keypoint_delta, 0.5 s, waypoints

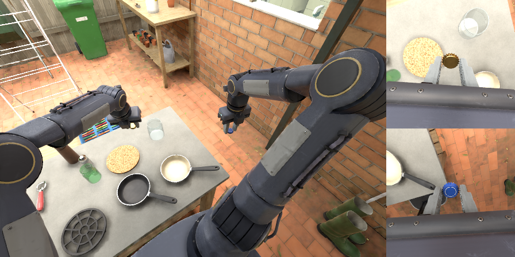R 152 562 467, 0 100 0, 93 0 36, 31. L -255 562 488, -3 94 33, 99 -2 15, 31. Base. Head -35 50. Camera 784, 0 77 64, 100 0 0

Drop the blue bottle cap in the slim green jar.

R454510497506500498494500503 L552567578496488526504487534 B500500500 E501500
